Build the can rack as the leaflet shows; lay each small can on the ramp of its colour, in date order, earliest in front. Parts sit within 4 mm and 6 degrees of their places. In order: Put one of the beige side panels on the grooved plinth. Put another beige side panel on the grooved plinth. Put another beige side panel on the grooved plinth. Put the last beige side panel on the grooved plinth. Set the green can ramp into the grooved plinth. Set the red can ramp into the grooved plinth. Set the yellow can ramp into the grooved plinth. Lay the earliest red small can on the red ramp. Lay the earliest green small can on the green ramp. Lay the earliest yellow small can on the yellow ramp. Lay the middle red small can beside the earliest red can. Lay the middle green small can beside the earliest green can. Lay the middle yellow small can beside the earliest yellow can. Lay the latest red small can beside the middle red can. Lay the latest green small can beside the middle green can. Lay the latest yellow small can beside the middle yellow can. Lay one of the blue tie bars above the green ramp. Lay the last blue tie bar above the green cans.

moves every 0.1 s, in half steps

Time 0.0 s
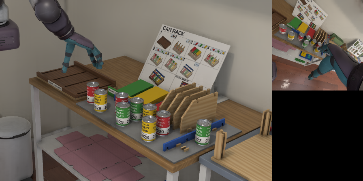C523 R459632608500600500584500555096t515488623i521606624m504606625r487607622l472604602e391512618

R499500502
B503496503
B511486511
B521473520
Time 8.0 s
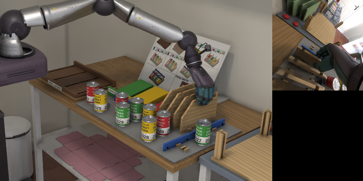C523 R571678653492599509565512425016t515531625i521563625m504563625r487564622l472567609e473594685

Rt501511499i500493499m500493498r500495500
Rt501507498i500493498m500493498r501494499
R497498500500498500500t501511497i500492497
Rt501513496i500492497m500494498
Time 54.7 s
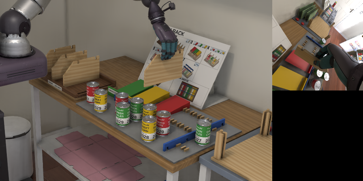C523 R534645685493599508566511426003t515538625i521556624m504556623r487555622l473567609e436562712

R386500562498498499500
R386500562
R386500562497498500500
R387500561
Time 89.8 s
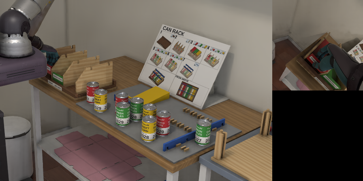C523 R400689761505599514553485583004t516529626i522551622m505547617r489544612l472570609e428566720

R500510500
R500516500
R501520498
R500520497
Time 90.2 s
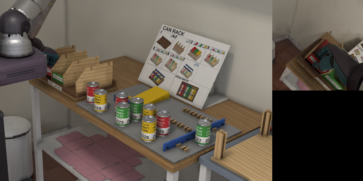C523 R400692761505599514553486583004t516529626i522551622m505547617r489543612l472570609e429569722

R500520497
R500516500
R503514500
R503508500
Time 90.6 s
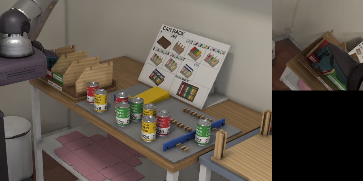C523 R400695762505599514553486583004t516529626i522551622m505547617r489543611l472570609e429572724

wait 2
Rt498504499i499496498m500497498r500500501
R500498497t499501499i500499499m500499499
Rt500499500i500501500m500501500r500501500l500501500
R500494497t500498500i501503501m500503501r500503500l500504500
R500480497t500496500i501505501m500505501r499505500l500506500
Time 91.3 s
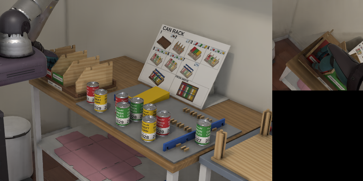C523 R400695762505599514553485583008t516527626i522552622m506548617r489544612l472571609e429572724

R500462497t499494499i500512502m500514505r499514506
R500436497t499498499i499511503m499514506r499517508l500499500
R500414497t499501499i499509502m499512505r499515506l500495500e494420445
R498390496i499504501m499506503r500509504e489398424
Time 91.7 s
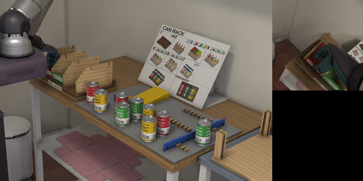C523 R400686762505599514553485583025t515524625i521564625m505563623r488562619l472573610e428563718

R505378494t500502500i500502501m499504502r500505502
R527390478499502502500t500502500i500502501r500503501
R555414460499506502500i500501500
R584450443496508502500r500501500
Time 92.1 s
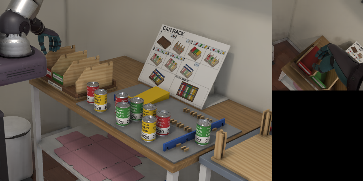C523 R404668759505599514554486583026t515526625i521567626m504567625r488567621l472570610e426545701

R601476431495510503500
R609492425495510503500
R613498423495510503500e528476418
R612498422495510503500e527480420
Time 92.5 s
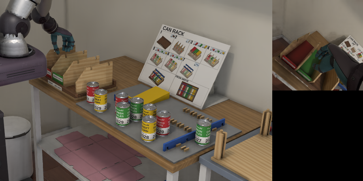C523 R422665747504599511559489580025t515526625i521567625m504567625r488567621l472570610e429538685

R612500422493510502500e524484420
R612498422494512500500
R612500422496512502500
R612498422496512502500
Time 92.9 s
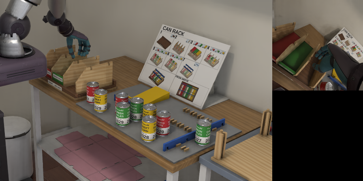C523 R442665734503600507565493576025t515526625i521567625m504567625r488567621l472570610e433535672

R612498422495512503500
R613498423495510503500
R613498423495510503500
R613500423494510500500
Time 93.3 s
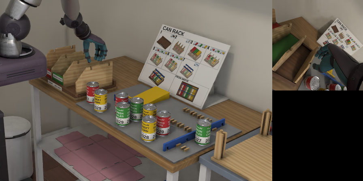C523 R461665721501600504569496572025t515526625i521567625m504567625r488567621l472570610e435535660

R612502422494512500500
R611510424496510502500
R606522425496508502500
R603542430497506500500
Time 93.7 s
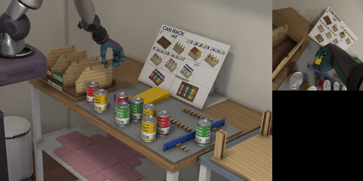C523 R481666708500600501574499568025t515526625i521567625m504567625r488567621l472570610e441538650

R594560433497504500500
R586574440
R574576448
R556566459
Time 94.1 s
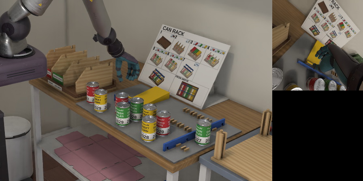C523 R496678697499600500575501566025t515526625i521567625m504567625r488567621l472570610e454549641

R539550470
R523528483
hold
hold
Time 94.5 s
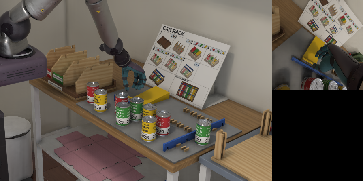C523 R502685693500600500575500566025t515526625i521567625m504567625r488567621l472570610e459556636

hold
hold
hold
R496498502e501502496
hold
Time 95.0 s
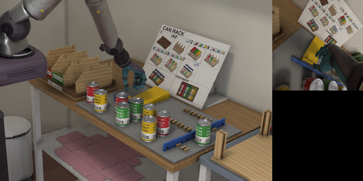C523 R502685694500600500575500566025t515526625i521567625m504567625r488567621l472570610e459556636

R496500502
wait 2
R497498500
hold
R497506500
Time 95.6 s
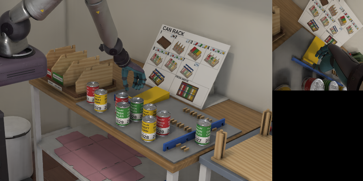C523 R502685694500600500575500566025t515526625i521567625m504567625r488567621l472570610e459557636

R498522499
R497536497
R498544499
R500540500
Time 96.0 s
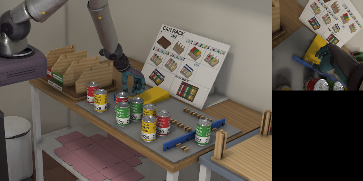C523 R502691694500600500575500566025t515526625i521567625m504567625r488567621l472570610e463561636

R505534504
R511522509
R515512516
R521502521
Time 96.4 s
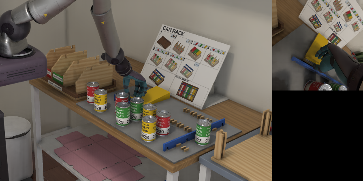C523 R504695696500600500575500566026t515526625i521567625m504567625r488567621l472570610e466566637

R522498524
R520494517
R508488507
R498484499
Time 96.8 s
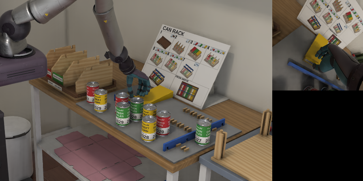C523 R507694698500600500575500566026t515526625i521567625m504567625r488567621l472570610e467566640

hold
hold
hold
hold
R496500502500490500500
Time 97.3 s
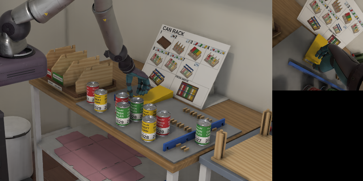C523 R506693698500600500575500567026t515526625i521567625m504567625r488567621l472570610e466564640

R492502503500480500500
R489512504500472500500
R488524505500472500500
R492534503500480500500
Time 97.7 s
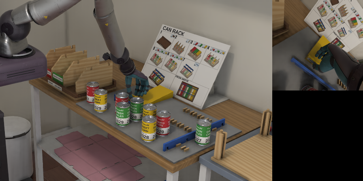C523 R505696699500600500564500577026t515526625i521567625m504567625r488567621l472570610e467568635

R496536502
R497526500
hold
hold
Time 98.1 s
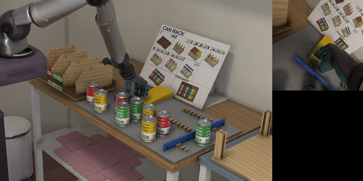C523 R505700699500600500562500579026t515526625i521567625m504567625r488567621l472570610e470573633

hold
Rt501508500i500496500m500495501r500496501
Ri501491498m500491497r499491497
Ri501491497m500491496r499491497
Ri500491497m500491496r500491497
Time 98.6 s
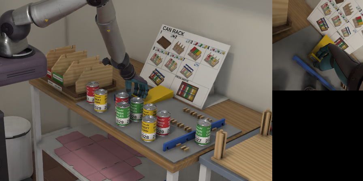C523 R505700699500600500562500579010t516533625i522558623m504558622r487559619l472570610e470573633

Ri499491496m501491495r501492497
Ri499491496m501492495r501492496
Rt499502499i499491496m501492495r501492496
Rt499504498i499492496m500492495r501493497
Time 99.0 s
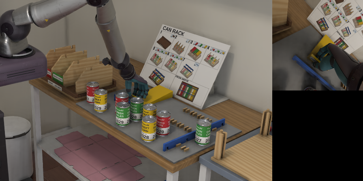C523 R505700699500600500562500579004t516531625i521551620m505549617r488548614l472570610e470573633

Rt499507498i499492496m500493495r501494498
Rt500511496i499492495m500493494
Rt500514496m501493494
Rt501518495i500493496r501498499
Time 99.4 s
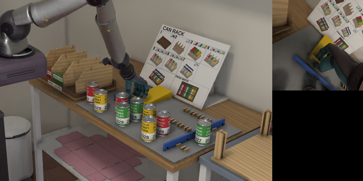C523 R505700699500600500562501579003t515530625i520549619m505547615r489544613l472570610e470573633

hold
R498496499
R498484499501500498500t499505499m501495498r500499499
R498470499t499509499
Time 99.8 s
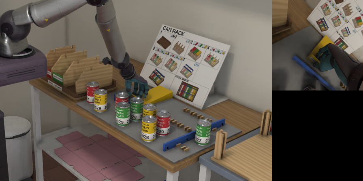C523 R505699699500600500562500579004t516529625i521549619m504546616r489544613l472570610e469573633

R497450500504500495500t499511499m501495499r500499498
R497432500505498494500t499512499m501494498
R496414499508498491500t499515497m502494496
R496400499508498491500t499518495m501493494
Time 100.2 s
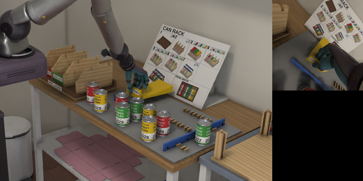C523 R505687699503600503561496579004t516528627i521549619m504546617r489544612l472570610e464566630

R497394497509498489500
R497396497509498489500
R497406497509498489500t498507497m501497496r500500502
R496420499508500491500t498509496m500495495
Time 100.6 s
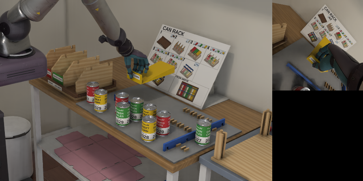C523 R505670699509599508560488579004t516528626i521548618m505546616r489544613l472570610e454556624

R497438500t498512495m500493494
R497454500504500495500t499519494
R498472499m499493494r500498499
Rt499517496m500493494r500498498
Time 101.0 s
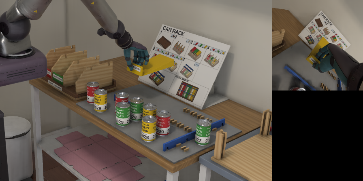C523 R505662699512599510560485579004t515527625i521548618m505545615r489544614l472570610e449552621

hold
hold
R497498500
R494498500
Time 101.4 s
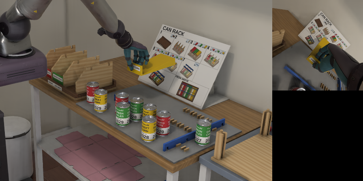C523 R505662699512599510560485579004t515527625i521548618m505545615r489543612l472570610e448552621

R483496507501500498500
R470494514503500497500
R448494524
R430494532504500495500
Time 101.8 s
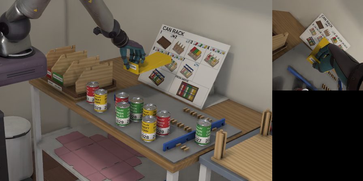C523 R499662702513599511559484579004t515527625i521548618m505545615r489543612l472570610e447550622

R412494541
R400492546505498497500e486472538
R394494549505498497500e488474542
R392496549507500495500e492478549
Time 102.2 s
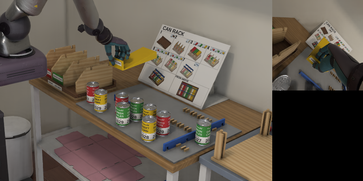C523 R483661710515598514559480579004t515527625i521548618m505545615r489543612l472570610e445545629

R392498549505500494500e496480560
R390498551504500495500e501484567
R392500549504500495500
R392500549504500495500
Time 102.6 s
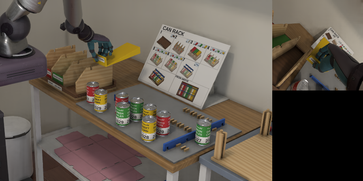C523 R464661719517597516558477578004t515527625i521548618m505545615r489543612l472570610e445542640

R392500549504500495500
R394500549505498497500
R404500544505498497500
R419502536504500495500e522520579
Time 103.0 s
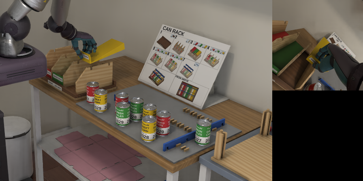C523 R447661728519596519557474577004t515527625i521548618m505545615r489543612l472570610e447542655

R442508524503500497500
R464516514
R485514505501500498500
R494508500
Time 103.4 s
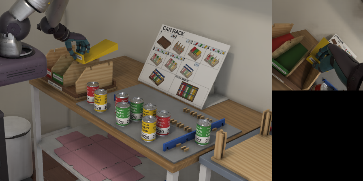C523 R441663731520596519557473577004t515527625i521548618m505545615r489543612l472570610e451547665

hold
hold
hold
hold
hold
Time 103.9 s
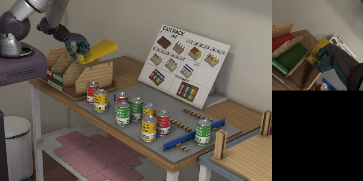C523 R441664731520596519557472577004t515527625i521548618m505545615r489543612l472570610e452547666

R500498497
R501498496
hold
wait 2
R500504497500500503500
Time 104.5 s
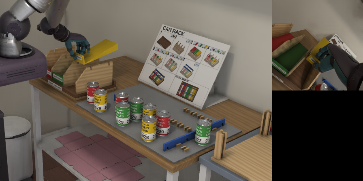C523 R441664730520596519557472577004t515527625i521548618m505545615r489543612l472570610e452547665

R500512497500500506500
R498518496499500507500
R497520495
R494518495
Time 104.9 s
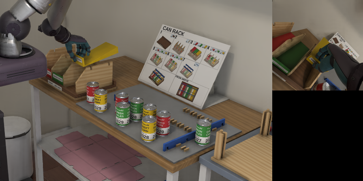C523 R441666730517597519558475577004t515527625i521548618m505545615r489543612l472570610e454550665

R492518493
R486522488500500500500
R482526482499500502500
R476528476
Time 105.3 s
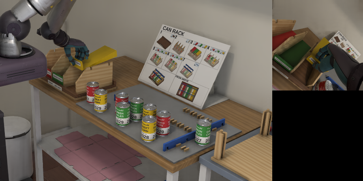C523 R439670729516597518558476578004t515527625i521548618m505545615r489543612l472570610e458555668

R474528475
R474530475499500502500e533552526
R476534479497500503500e532554525
R482538484496500505500e529550522
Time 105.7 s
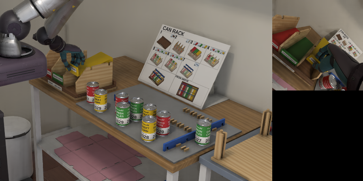C523 R435676725515597517559478578004t515527625i521548618m505545615r489543612l472570610e464563672

R488540490495500506500e524544518
R495542493493500508500e518536513
R498544496492500509500e516532509
R500542497492500509500e515528507
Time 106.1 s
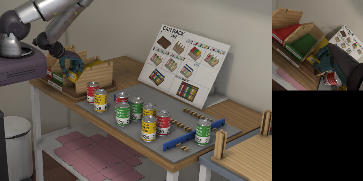C523 R433684723510599513560483579004t515527625i521548618m505545615r489543612l472570610e468570675

R500538500492500509500e510524506
R500524500e507516504
hold
hold
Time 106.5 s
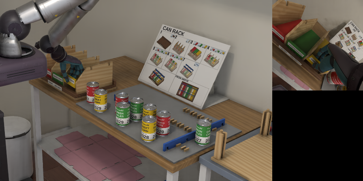C523 R433689724506599510560489579004t515527625i521548618m505545615r489543612l472570610e469573676

hold
R500506497498500499500
R500512497
R498518499
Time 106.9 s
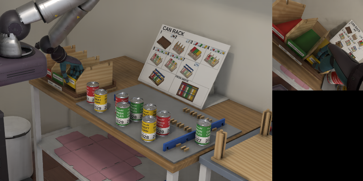C523 R433690723506599509560489579004t515527625i521548618m505545615r489543612l472570610e469574676

R498520499500500500500
R498520499
R500520500
R501518498
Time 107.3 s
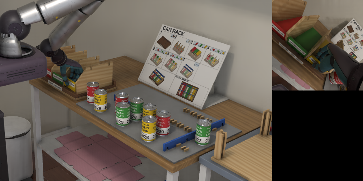C523 R433694723506599509560490579004t515527625i521548618m505545615r489543612l472570610e471578678

R501516498501500498500
hold
hold
R498500499
hold
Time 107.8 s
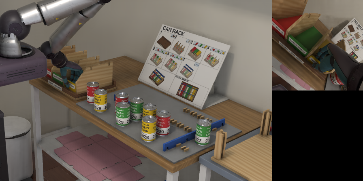C523 R434696724506599509560489579004t515527625i521548618m505545614r489543612l472570610e472581679

hold
Rt499504500i500497499m500497498r500501500
R498498499t501500500i500499500m500499500r500499500
Rt500498499i500502500m500502500r500502500l500502500
R498494499t500497499i500504500m499504500r500504501l500505500
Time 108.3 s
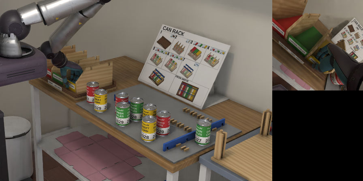C523 R434695724506599509560489579007t516525625i521548619m505545615r489543612l472571610e471581679

R498482499t500496500i500505501m500505501r500505501l500504500
R501464498t500497500i500503501l500499500
R501438498t499500500i500506504m500509506r499512505l500496500e474424469
R501416498t500503499i500509504m499512507r499514506e456394457
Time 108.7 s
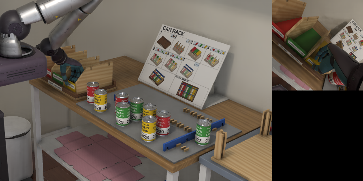C523 R434690724506599509560489579016t515522625i521554620m505552617r489550614l472572610e469574677

R498398499i500511504m499513507r499515506e432368444
R497392497t500503500i500509503m499509505r499510504l501499500e409354437
R497406497m500506503r499506502e405372442
R497428497i500503501r499503501e417402452
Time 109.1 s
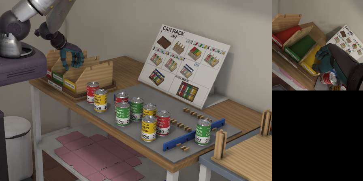C523 R434673724507599509560489579025t515525625i521566625m504565625r488566621l472570610e456551667

R498460499t500501500
Rr500501501
hold
R500498497
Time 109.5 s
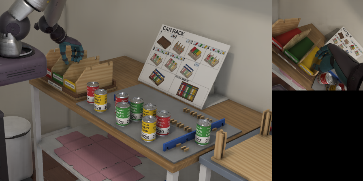C523 R434668724506599509560489579026t515526625i521567625m504567625r487568622l473570610e449545664

hold
hold
Ri500501500
Rt500496501i500506502m500503501r500499499
